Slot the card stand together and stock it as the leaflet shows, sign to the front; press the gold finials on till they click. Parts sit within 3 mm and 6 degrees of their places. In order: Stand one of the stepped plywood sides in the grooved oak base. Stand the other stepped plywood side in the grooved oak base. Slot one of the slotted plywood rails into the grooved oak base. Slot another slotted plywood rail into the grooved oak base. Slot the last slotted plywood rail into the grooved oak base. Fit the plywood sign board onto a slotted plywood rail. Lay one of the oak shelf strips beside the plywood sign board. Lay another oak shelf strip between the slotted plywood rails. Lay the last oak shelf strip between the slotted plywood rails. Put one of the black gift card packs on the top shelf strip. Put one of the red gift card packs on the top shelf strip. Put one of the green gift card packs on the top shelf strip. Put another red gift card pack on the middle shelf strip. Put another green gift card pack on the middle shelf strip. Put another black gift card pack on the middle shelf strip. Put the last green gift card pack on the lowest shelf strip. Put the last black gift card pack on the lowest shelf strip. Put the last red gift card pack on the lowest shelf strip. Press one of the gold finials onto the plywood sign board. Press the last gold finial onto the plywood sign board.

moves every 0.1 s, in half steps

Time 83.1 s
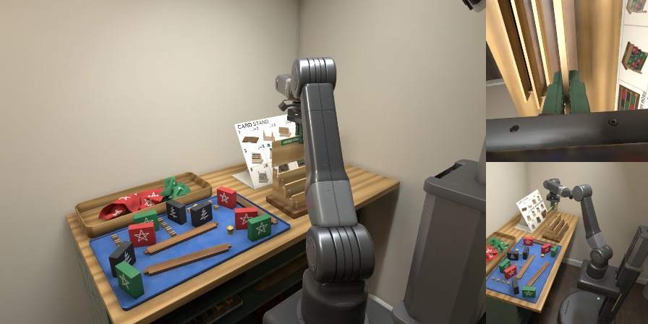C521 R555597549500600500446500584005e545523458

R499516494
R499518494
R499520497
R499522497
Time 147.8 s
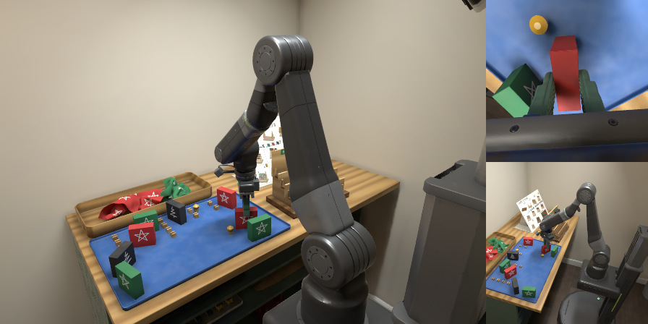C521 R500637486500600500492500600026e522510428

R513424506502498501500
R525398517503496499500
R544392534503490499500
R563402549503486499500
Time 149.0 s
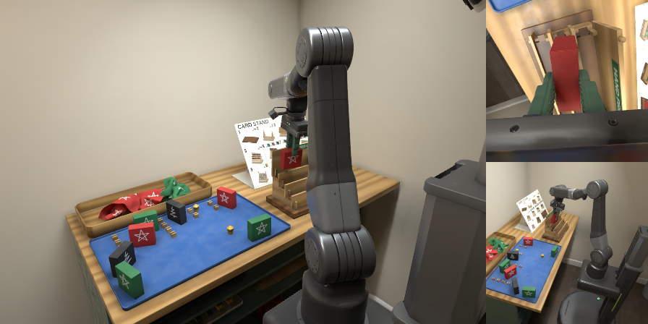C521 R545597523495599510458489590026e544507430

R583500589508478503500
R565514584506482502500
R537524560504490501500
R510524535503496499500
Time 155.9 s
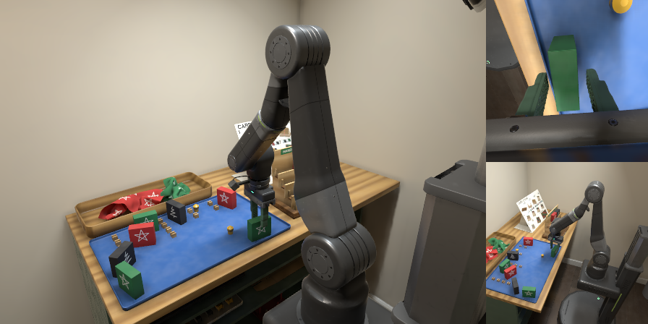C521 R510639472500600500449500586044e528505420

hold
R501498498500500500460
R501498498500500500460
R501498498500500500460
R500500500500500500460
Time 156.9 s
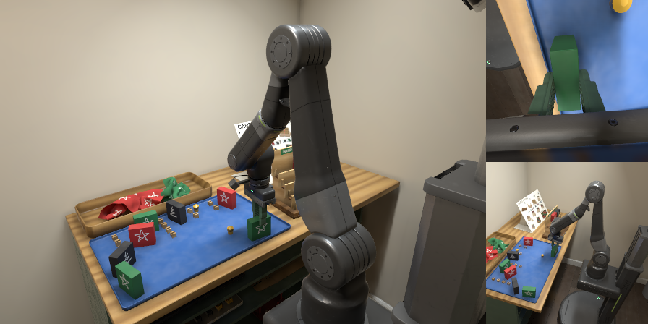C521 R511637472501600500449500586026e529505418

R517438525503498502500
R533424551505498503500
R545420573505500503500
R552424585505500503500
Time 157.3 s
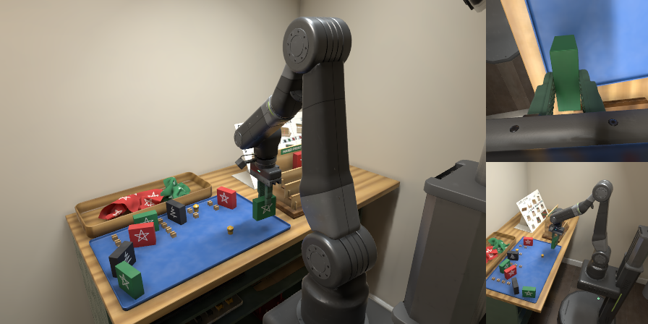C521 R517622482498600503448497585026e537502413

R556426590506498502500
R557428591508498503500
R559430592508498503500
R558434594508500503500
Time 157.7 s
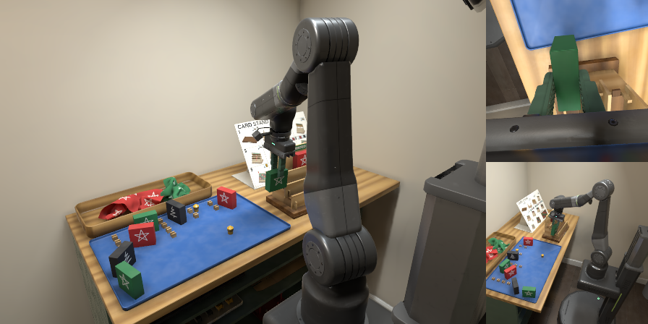C521 R529606501495600507447491584026e541503417

R557440598508500503500
R555450601508498503500
R546478600507498504500
R534504590
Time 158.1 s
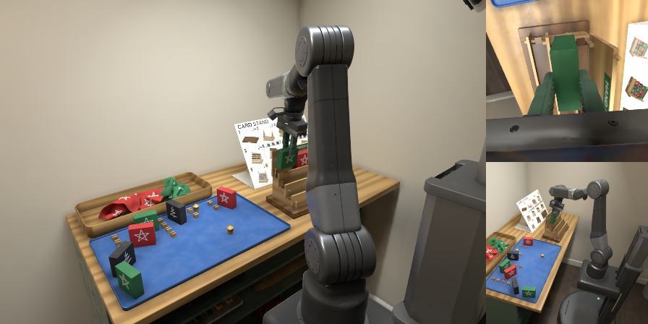C521 R541597523492599512447486583026e543507429

R515522560504500501500
R502528530
R496516507
R497504498
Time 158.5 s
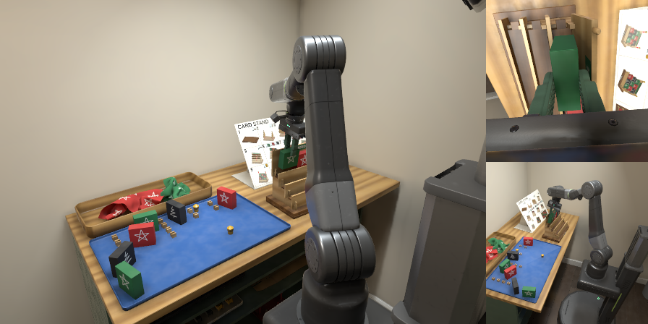C521 R543602532492599513447485583026e543510438

hold
hold
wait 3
R499496494
hold
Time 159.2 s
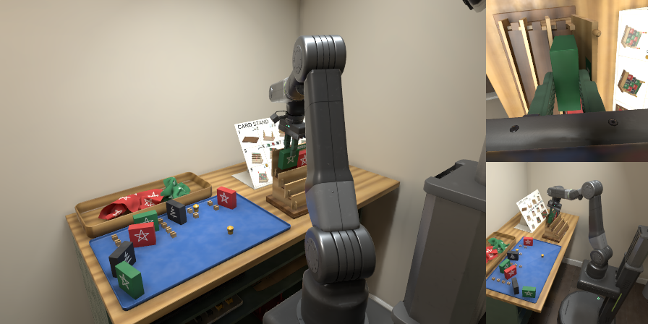C521 R542602532492599513447484583026e543510438

hold
hold
R499506497
R502514497
R502520497
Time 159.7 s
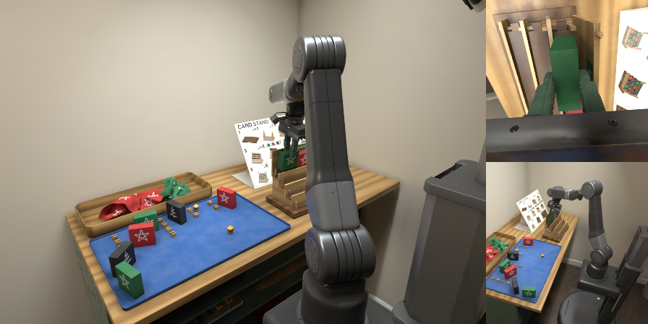C521 R542603532492599513447484583026e543510438

R499522497
R499522497
R499520497
R499512497
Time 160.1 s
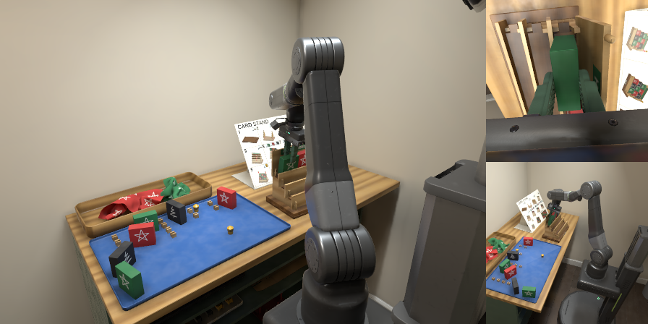C521 R543608532492599513447484583026e542511440

R499502497
hold
hold
hold
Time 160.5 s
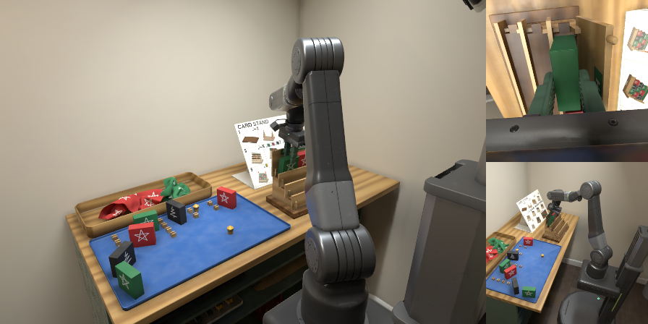C521 R543609532492599513447484583026e542511440

R499498497502500501510
R499498497502500501505
R499500497500500500500
hold
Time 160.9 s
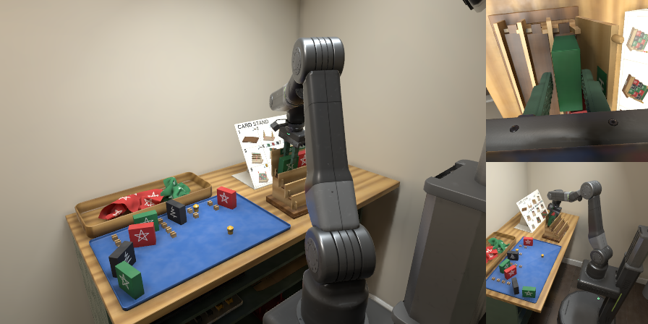C521 R542609532492599514447484583031e542511440

hold
hold
R501488496
R502474494
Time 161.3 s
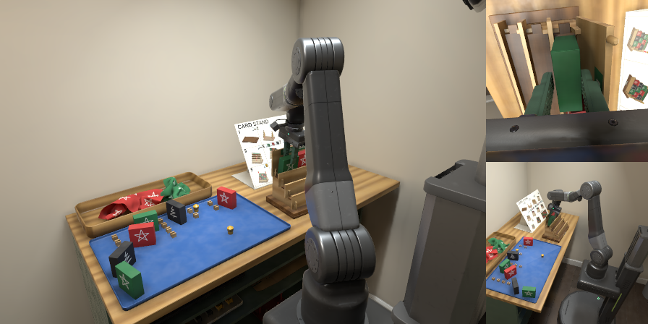C521 R542608532492599514447484583031e542511439

R502454494
R499438494500502500500
R478428493498512499500
R448422492497530498500
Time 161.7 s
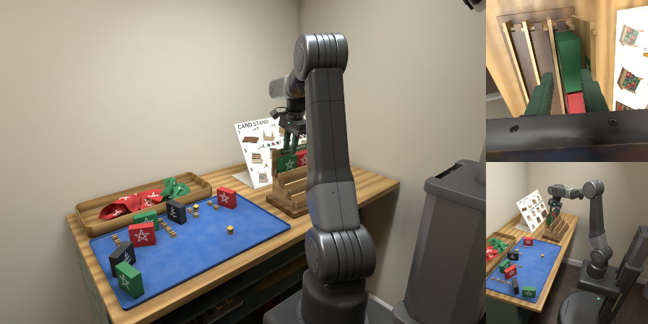C521 R541596531492599514450485585031e542509435

R417444491494546498500
R395486488492558497500
R385526486491564499500
R383546485491566499500
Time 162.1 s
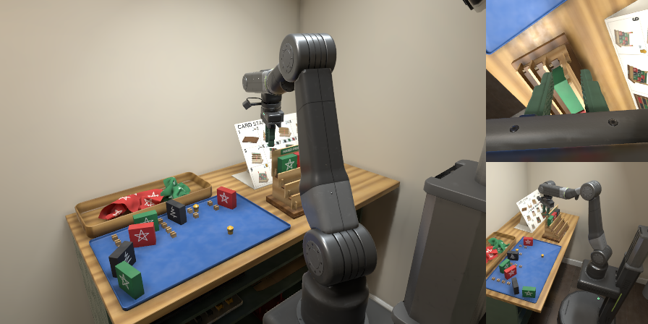C521 R520592529499599510488490599031e534510434

R389556486492564502500
R393564487492560502500
R398570488493558503500
R401576487495556504500
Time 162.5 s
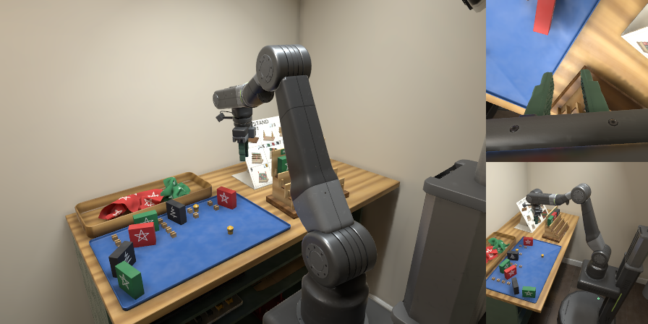C521 R497606526502600504533496594031e522516441

R417580488495548504500
R436584491495536504500
R458574494498524503500
R481554497499512502500
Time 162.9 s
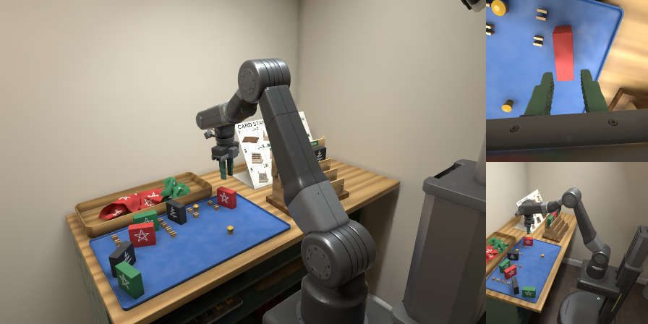C521 R482623525501600500558499581031e512523447

R495530497501504503500
hold
hold
R500498500
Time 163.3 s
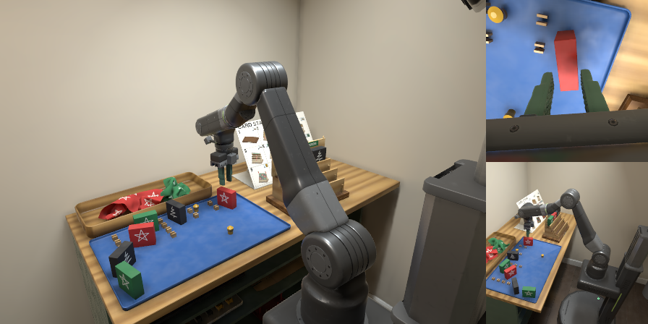C521 R481627525500600500560500580031e511524449

hold
R499506497500500500513
R501518498
R501532498
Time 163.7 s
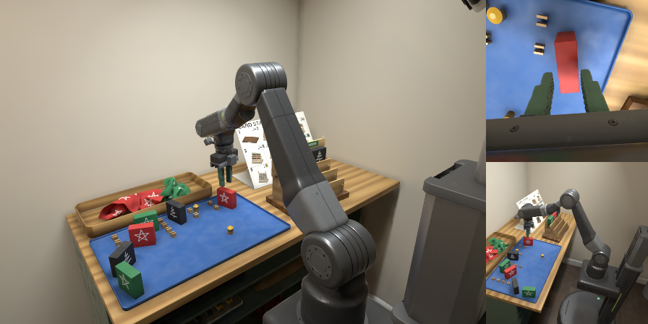C521 R481629525500600500560500580031e511525449

R501540498
R501538498
R501530498
R501518498
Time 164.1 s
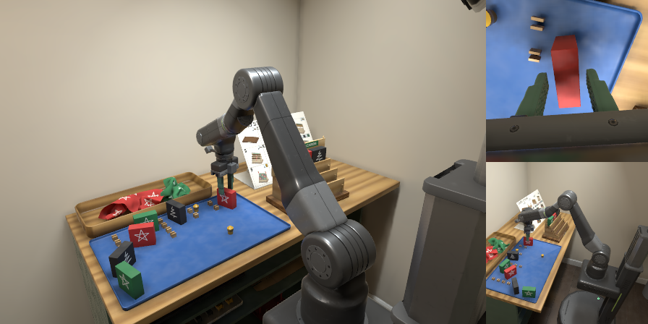C521 R481637525500600500560500580044e509528452

hold
hold
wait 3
R501500498
hold
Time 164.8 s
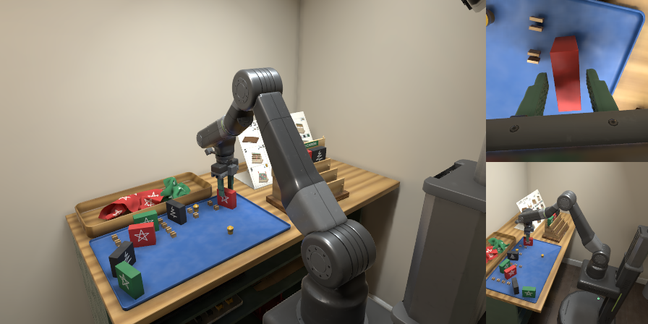C521 R481639525500600500560500580044e509528452

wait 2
R501498498500500500460
R501498498500500500460
R501498498500500500460
hold
R500498500500500500460
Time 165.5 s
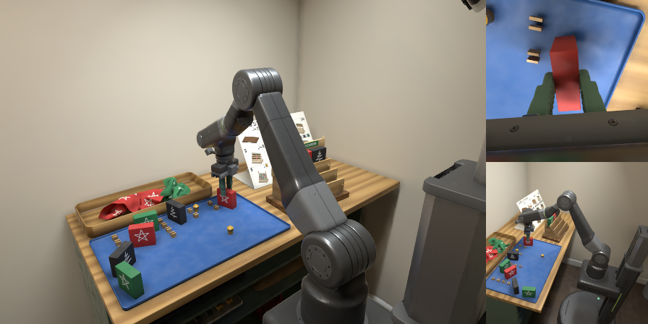C521 R481638525500600500560500580027e509528452

R500498500500500500490
R501488498500500500490
R501468498500500500490
R504436498
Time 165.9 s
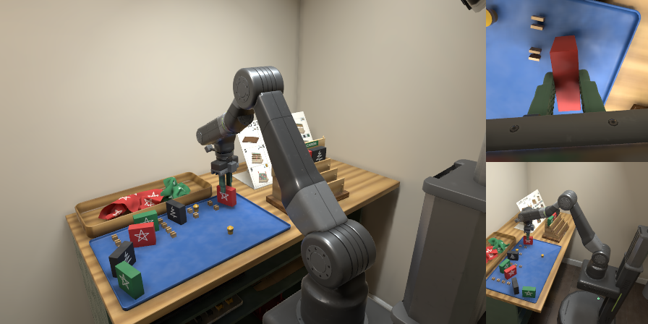C521 R481634525500600500560500580026e509527452

R506402499
R511378498500496500500
R520368499501494498500
R533368500501490498500
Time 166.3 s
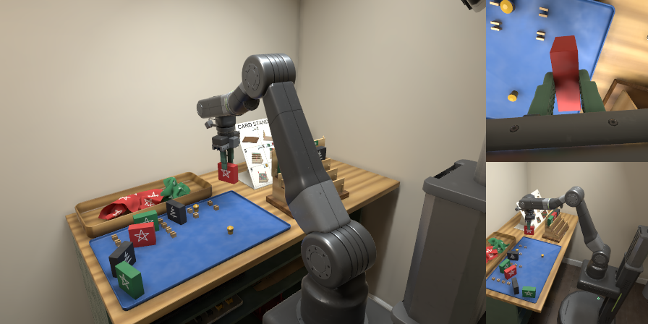C521 R484608525500600501557499582026e515520444

R547372502501486498500
R564382501503480499500
R581394501503474499500
R600412504504470498500
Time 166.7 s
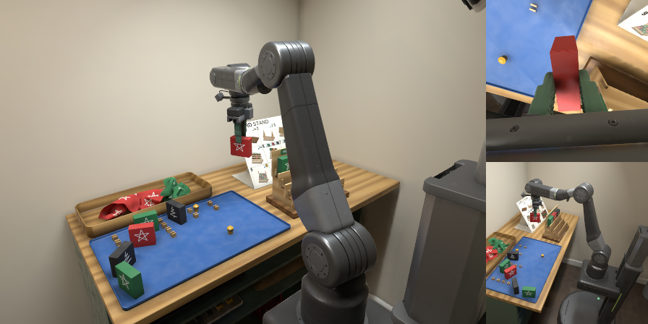C521 R499584526500600503542498591026e525513437

R617434505504464498500
R626456505504460498500
R632476504507460497500
R634494505507458497500
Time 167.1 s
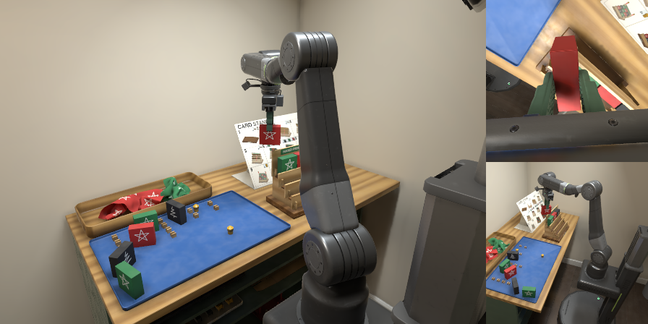C521 R527576527500600507514493599026e536508432

R633508506506458499500
R633518509506458499500
R633524509507456500500
R629532511507456500500
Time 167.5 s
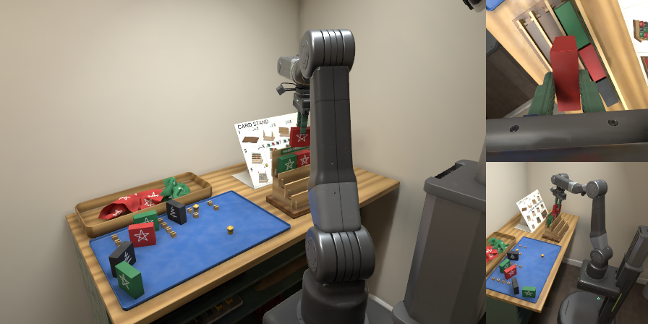C521 R556580529497599510482489598026e546508432

R625540518506458499500
R614556527506460499500
R601572536506460502500
R572582543506466502500
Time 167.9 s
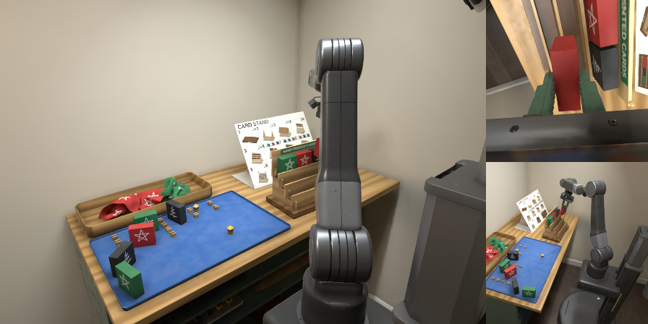C521 R580594536492599512454485587026e555512441

R538586547504478501500
R508574542503488499500
R495552530
R492528516
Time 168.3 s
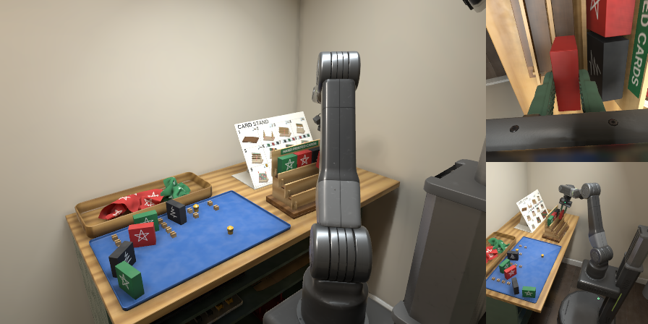C521 R582608545491599513447484583026e558520453

R495510504
R497500498
R498496496500498500500
hold
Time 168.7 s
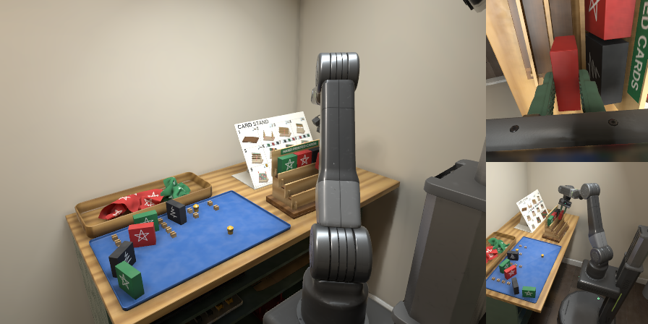C521 R582609545491599513446484583026e558520454

R499498497500500500500
R498502499
R500508500
R500514500500498500500
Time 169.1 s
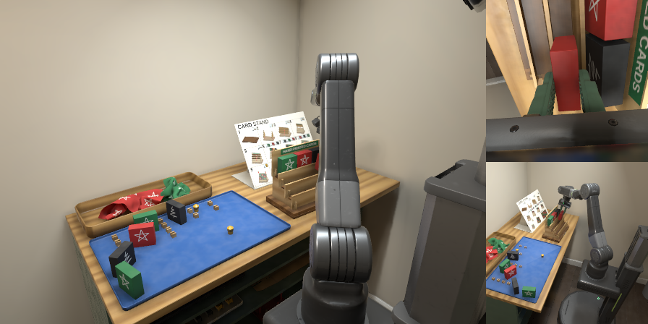C521 R582610545491599513446484583026e558521455

R499520497
R499524497
R499524497
R499516497
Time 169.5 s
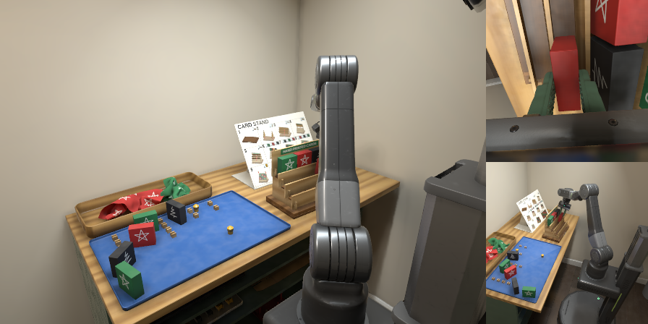C521 R582616545491599513446484583026e559522456

hold
hold
hold
hold
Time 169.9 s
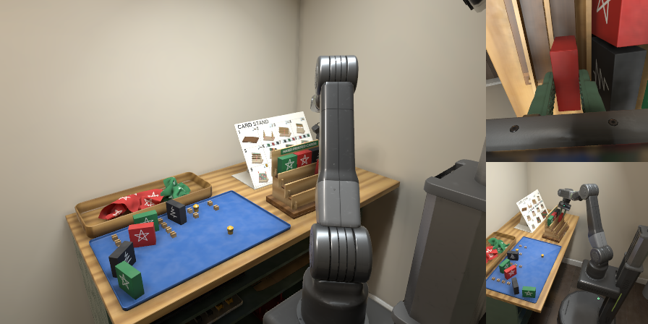C521 R582616545491599513446484583026e559522456

R499498497500500500510
R499498497500500500505
hold
hold
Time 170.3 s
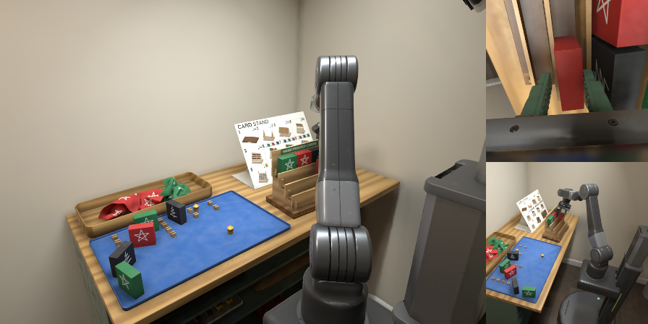C521 R581616545491599513446484583036e559522457

hold
hold
hold
hold
R499490497
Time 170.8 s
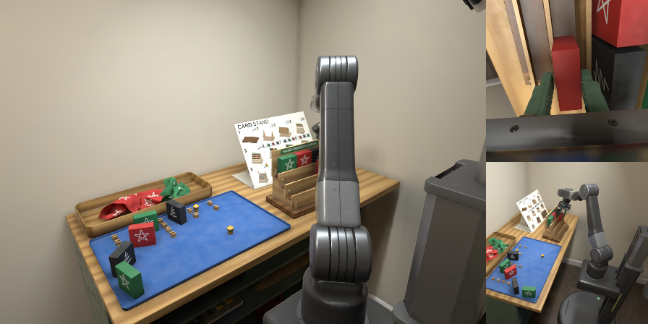C521 R581616545491599513446484583031e559522457

R502474494
R500450493
R496430492
R474416485
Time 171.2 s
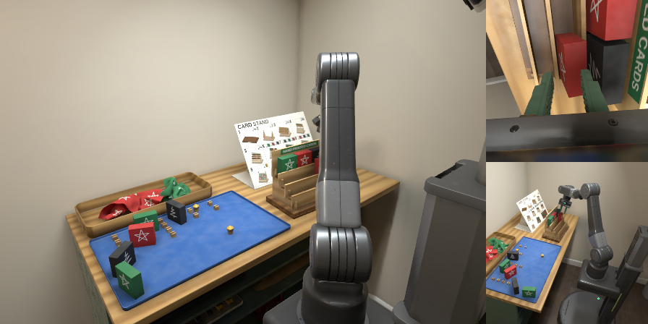C521 R581607544491599513446484583031e558520453

R442410476498502499500
R412420466
R392444457498502499500
R382466453497502498500
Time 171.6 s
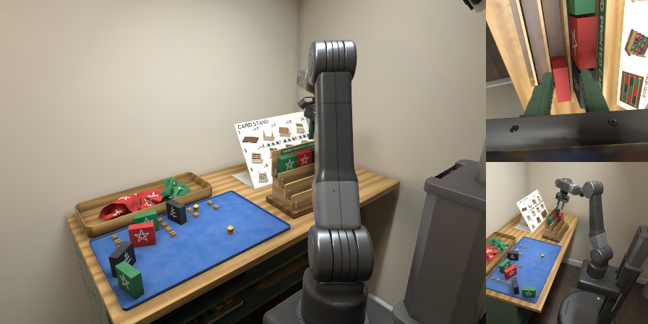C521 R564591538492599512447485583031e550512442

R376484452
R375496450496502499500
R376504452
R376510452498502499500
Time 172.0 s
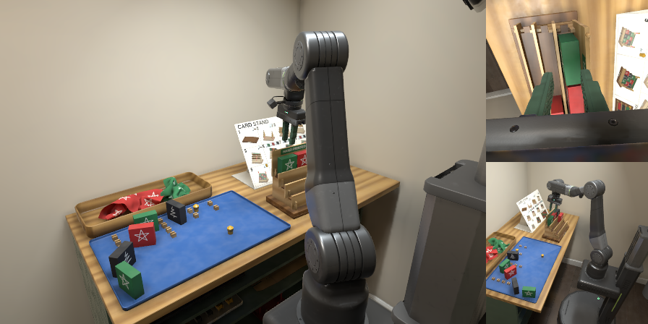C521 R537589528494599510448488585031e541508432

R376514452497502498500
R376518452
R378522453497502501500
R378526453497502501500
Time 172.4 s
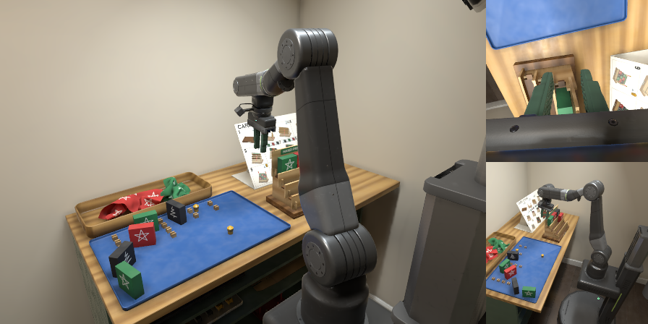C521 R510593518496600508449491586031e533507427

R378528453496502499500
R378530453
R380530454498502499500
R381530452497502498500
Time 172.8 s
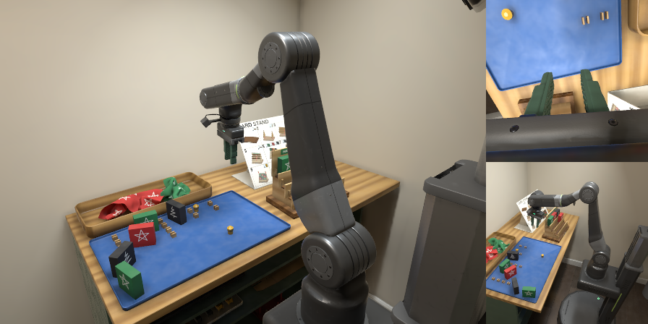C521 R484600508497600506450493587031e523509426

R380530454496502499500
R381534455
R381534455497502501500
R382534453497502501500
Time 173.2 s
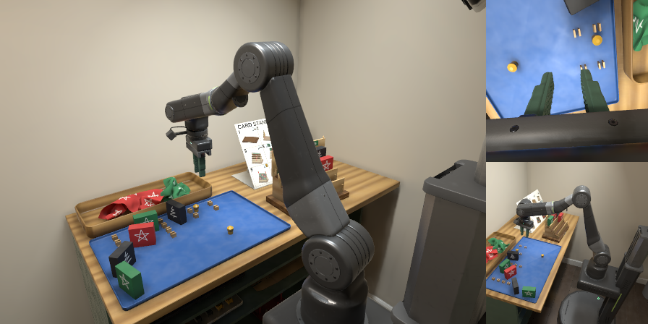C521 R458607498498600504452496587031e509514427

R381536455497502501500
R381538455497502501500
R384542454496502499500
R392546457
